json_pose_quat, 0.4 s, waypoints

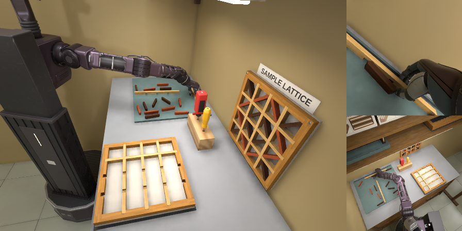R 345 -738 30, 6 -17 -98, 33 -93 18, 19, tips 13 23 105, 20 55 106, 5 55 105, -8 35 54, -18 33 48. Base. Camera -668 -736 614, 79 10 -61, 16 -99 5
{"arm": {"position": [0.345, -0.738, 0.030], "rotation": [0.091, 0.981, 0.171, 0.015], "gripper": 0.019, "thumb": [0.013, 0.023, 0.105], "index": [0.020, 0.055, 0.106], "middle": [0.005, 0.055, 0.105], "ring": [-0.008, 0.035, 0.054], "little": [-0.018, 0.033, 0.048]}, "base": [0.000, 0.000, 0.000]}

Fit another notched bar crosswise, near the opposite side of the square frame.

{"arm": {"position": [0.345, -0.740, 0.030], "rotation": [0.050, 0.984, 0.169, 0.008], "gripper": 0.020, "middle": [0.005, 0.056, 0.105], "ring": [-0.008, 0.034, 0.055], "little": [-0.018, 0.033, 0.050]}}
